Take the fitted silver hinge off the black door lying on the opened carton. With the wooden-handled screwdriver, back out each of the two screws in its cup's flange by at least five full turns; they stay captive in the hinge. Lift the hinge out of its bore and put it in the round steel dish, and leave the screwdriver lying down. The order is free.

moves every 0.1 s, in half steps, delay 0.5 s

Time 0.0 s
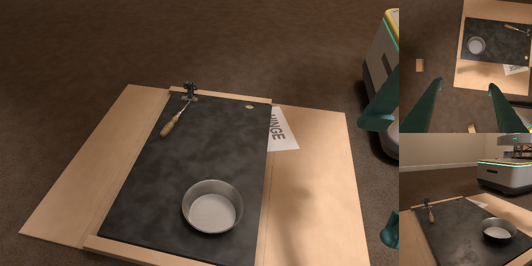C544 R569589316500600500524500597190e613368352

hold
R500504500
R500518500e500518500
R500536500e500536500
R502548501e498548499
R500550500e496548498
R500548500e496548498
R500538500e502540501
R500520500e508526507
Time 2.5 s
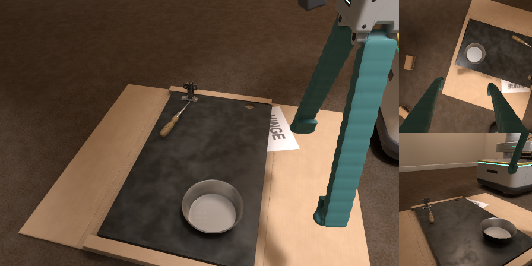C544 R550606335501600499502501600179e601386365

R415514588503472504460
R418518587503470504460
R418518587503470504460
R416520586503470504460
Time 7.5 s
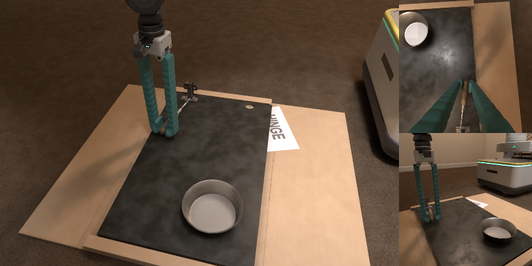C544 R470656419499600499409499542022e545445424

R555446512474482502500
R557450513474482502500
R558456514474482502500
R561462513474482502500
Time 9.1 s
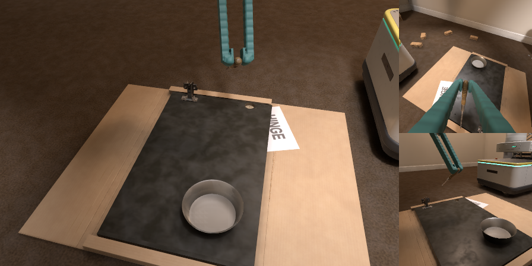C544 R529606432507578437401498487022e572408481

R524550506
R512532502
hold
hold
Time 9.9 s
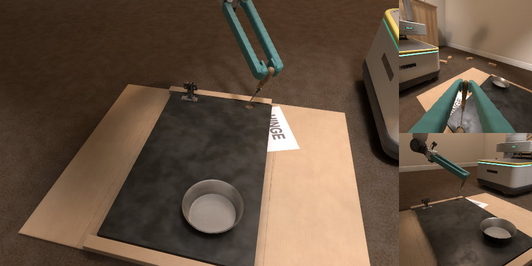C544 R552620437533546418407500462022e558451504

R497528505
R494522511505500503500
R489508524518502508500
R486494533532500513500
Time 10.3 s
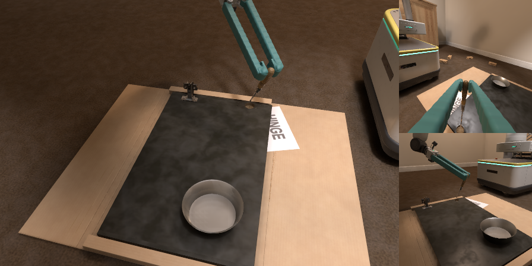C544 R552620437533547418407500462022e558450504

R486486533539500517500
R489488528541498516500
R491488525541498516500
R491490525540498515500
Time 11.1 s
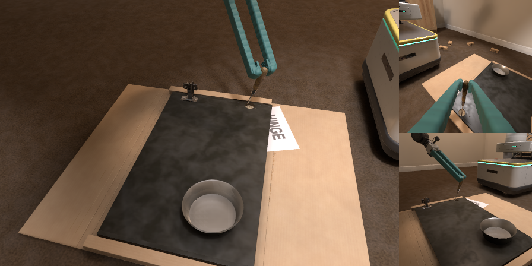C544 R548624445527568432407499463023e564432498

R492498523541500513500
R490498522538500514500
R491498525536500513500
R492498523534500512500
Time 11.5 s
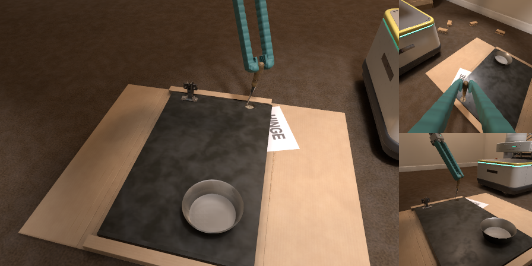C544 R546622450518586453407499463023e571411484

R493500517528500511500
R494502511522498510500
R497506505
R499512502
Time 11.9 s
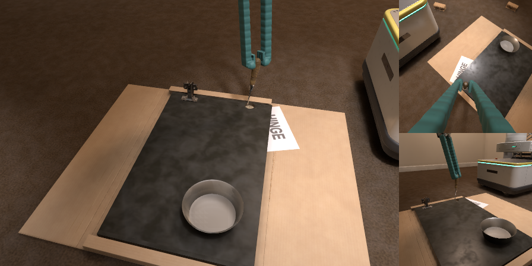C544 R544622455509597478407500463023e576397467

R502516501501502498500
R502518501501500498490
R502514501500500500500
hold
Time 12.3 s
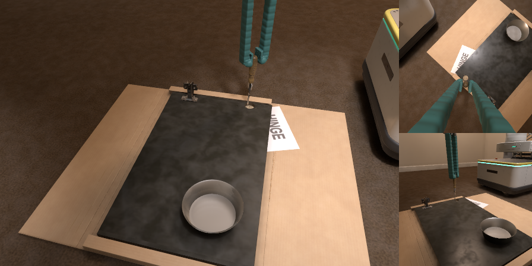C544 R543621459500600498407500462023e578392455

hold
hold
hold
R505498496
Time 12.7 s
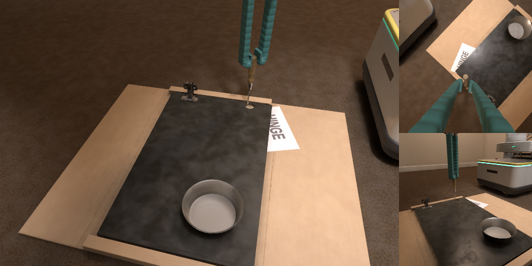C544 R542623459500600500407500462023e577393453

R507486492
R504474493
R503468495499506497500
R499474497499534497500
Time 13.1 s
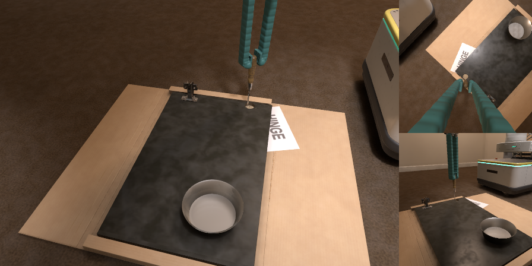C544 R542623459499600500407499462022e577393454

R493484501500564500500
R490490501500578500500
R487490502500582500500
R486490501500582500500
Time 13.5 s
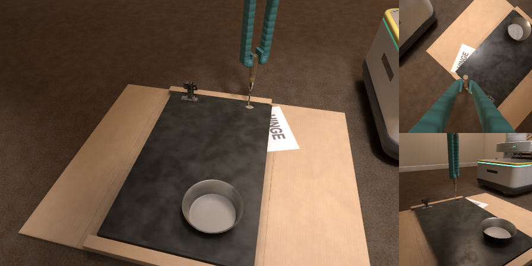C544 R543620458499600500407499462022e578391452

R483492502500582500500
R480492503500582500500
R478492502500582500500
R474492502500582500500
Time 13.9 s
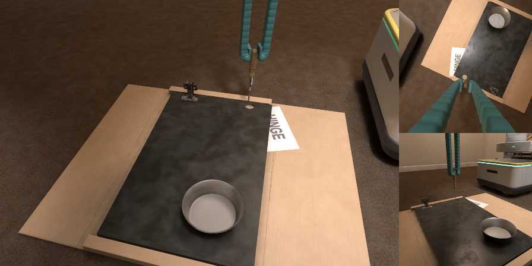C544 R542616457500600500400500500022e581388452

R472494501500582500500
R472496501499582502500
R469496503501582503500
R469496503499582502500
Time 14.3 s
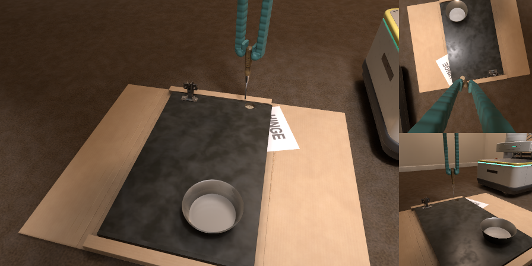C544 R538614458500600500418500557022e581388452

R467496502500582500500
R465496501500582500500
R465498501502582501500
R465500501501582503500
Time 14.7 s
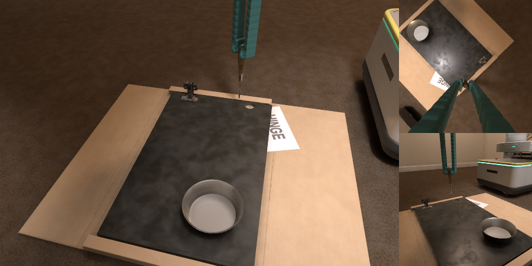C544 R533613458500600500464500593022e580389451

R462500502499582502500
R462500502499582502500
R464500503499582502500
R464502503501582503500
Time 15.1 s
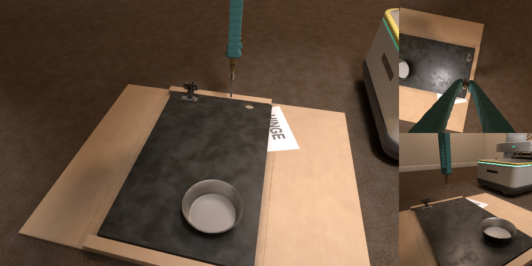C544 R526612459501600500523500597022e579390451

R464502503499582502500
R466502504499584502500
R466502504499586502500
R468504505501586503500
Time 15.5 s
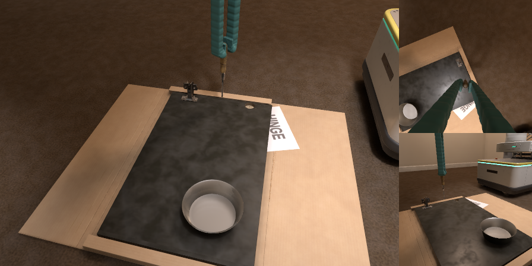C544 R518612459500600500574500567022e577393451

R468504505501584503500
R469504506499584502500
R472506505500586500500
R474506506500586500500
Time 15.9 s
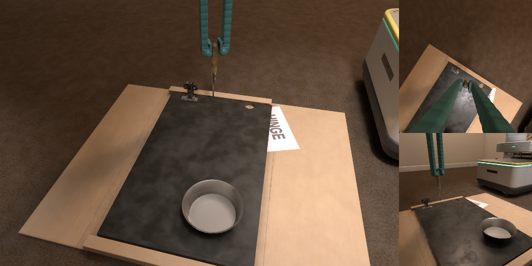C544 R510613460500600500599500513022e574396451

R477506508501586503500
R481508510501586503500
R485510510499582502500
R489510512500568500500
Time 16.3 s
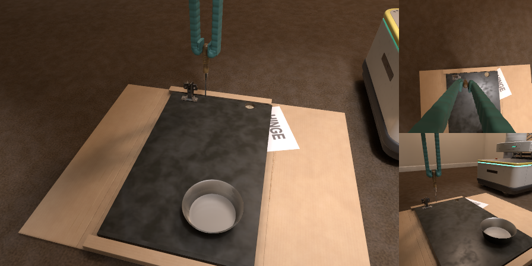C544 R504614461500600500588500452022e572399452

R491508511500552500500
R496506507500530500500
hold
hold
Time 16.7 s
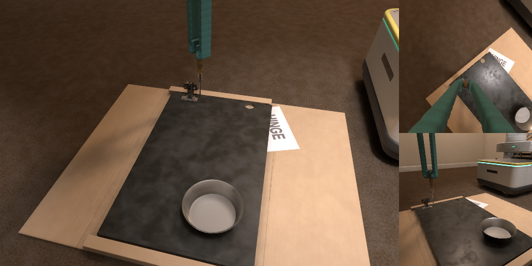C544 R499615463499600500542500409022e569402453

hold
R491500500
R483502502
R486504501
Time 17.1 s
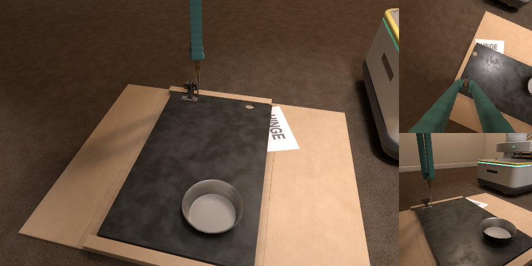C544 R497618465500600500505500400022e568405454

R494504499
R500506500
R500508500
hold
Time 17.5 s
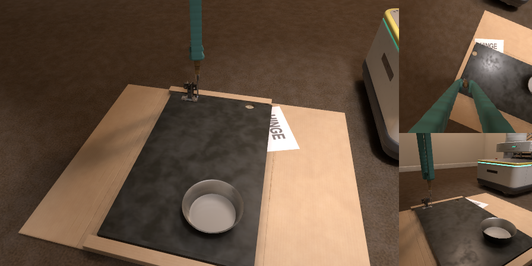C544 R496617465500600500504500400022e568405454

hold
hold
hold
R503506499
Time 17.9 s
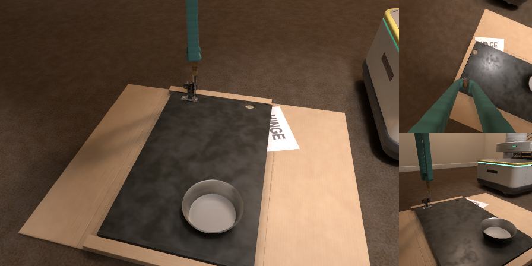C544 R494619465500600500504500400022e566407454

R504512500500494500500
R504512500500466500500
R504512500501434498500
R503512499501418498500
R503512499500414500500
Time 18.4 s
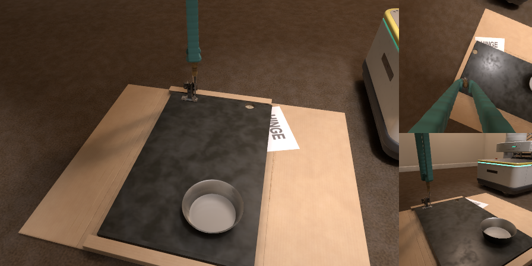C544 R494619465500600500504500400022e566407454

R502512501500414500500
R504512502500414500500
R502512501501414498500
R502512501499412497500
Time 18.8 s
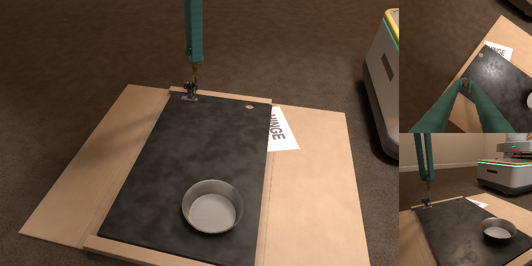C544 R495619465500600500535500406022e566407454

R502512501498412499500
R504512502500412500500
R504512502500412500500
R502512501501414498500
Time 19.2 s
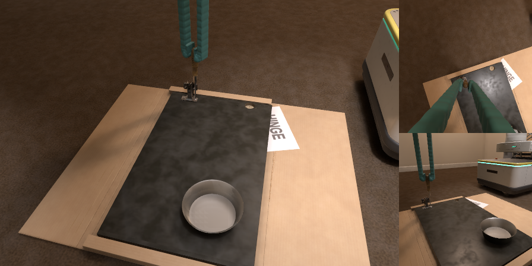C544 R495619465499600500582501443022e566407454

R500512500501414498500
R500512500500414500500
R502512501500414500500
R502512501498414499500
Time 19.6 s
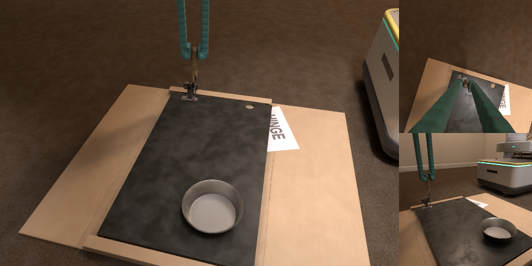C544 R495619465499600500600501501022e566407455

R500512500501412498500
R500512500501412498500
R500512500500412500500
R502512501500412500500
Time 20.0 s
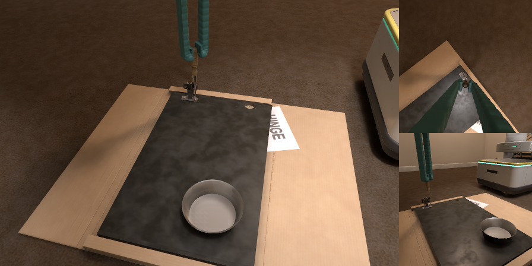C544 R495619466499600500581500558022e566407454

R503512499500412500500
R501512498501412498500
R501512498501412498500
R500512500501412498500
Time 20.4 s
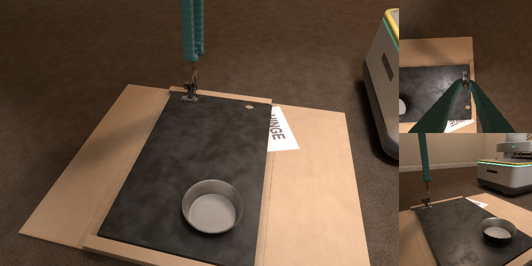C544 R495619466500600500532500595022e566407455

R503512499500412500500
R501512498500412500500
R501512498500412500500
R501512498500412500500
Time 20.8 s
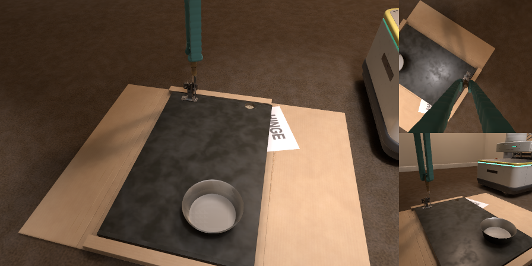C544 R494619466500600500471500596022e566407455

R503512499500412500500
R503512499500412500500
R503512499500412500500
R503512499500412500500
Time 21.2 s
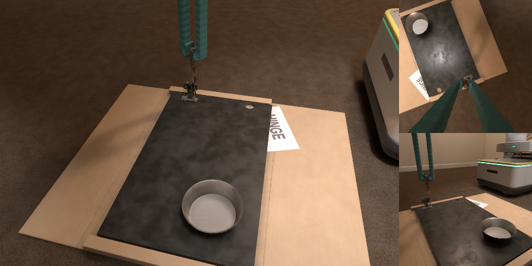C544 R494619465500600500420500560022e566407455

R501512498500412500500
R502512496502412501500
R504512497502412501500
R503512499500412500500
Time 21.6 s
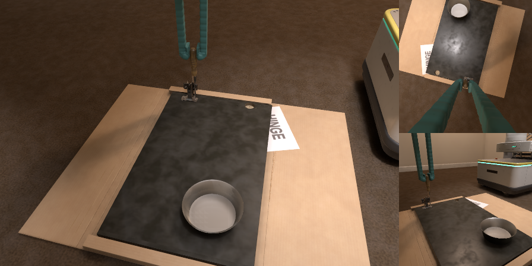C544 R494619465500600500400500503022e566407455

R503512499498414499500
R503512499500418500500
R503512499500444500500
hold
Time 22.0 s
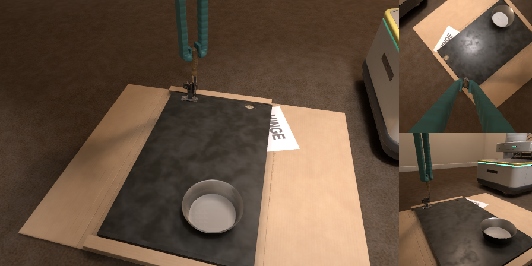C544 R494619465500600500417500444022e566407454

hold
hold
R500504500
R500498500500504500500
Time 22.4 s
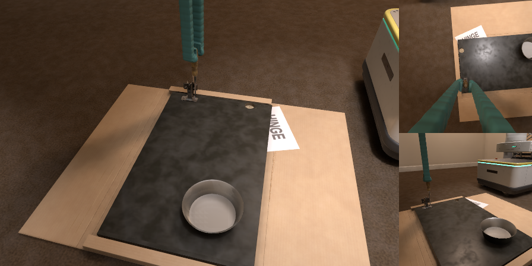C544 R494619465500600500462500408022e566407454

R499496502500532500500
R497496501500562500500
R497500501500578500500
R500500500500584500500
R499500502500584500500
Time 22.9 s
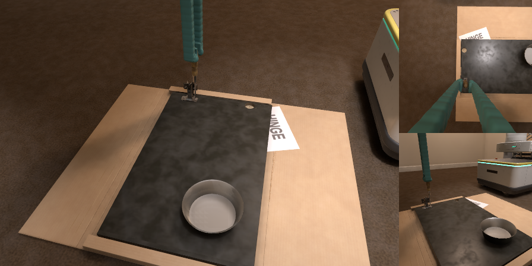C544 R494619465500600500466500406022e566407454

R499498502500584500500
R500500500500584500500
R500500500500586500500
R499500502500586500500
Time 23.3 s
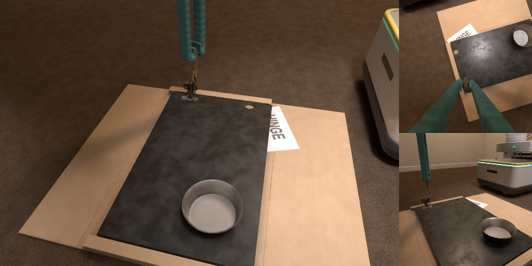C544 R494619465500600500434500425022e566407454

R501500503500586500500
R501500503500584500500
R502500501500584500500
R500500500501584498500
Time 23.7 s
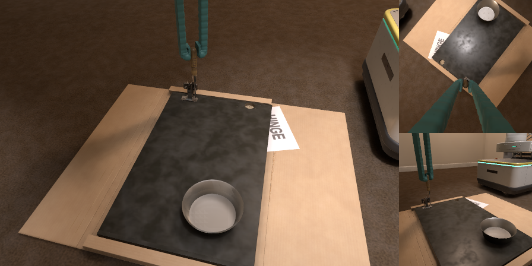C544 R494618465500600500403500478022e566407454

R500498500500586500500
R502500501500586500500
R502498501500584500500
R502500501498584499500
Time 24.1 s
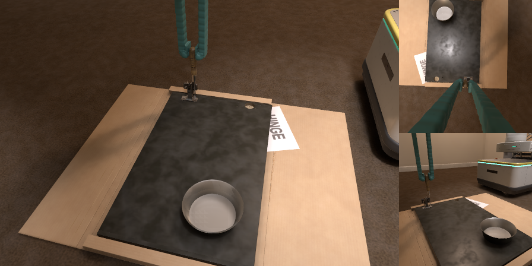C544 R494619466500600500408500539022e566407455

R500500500500586500500
R500500500500586500500
R503500499500584500500
R503500499500584500500
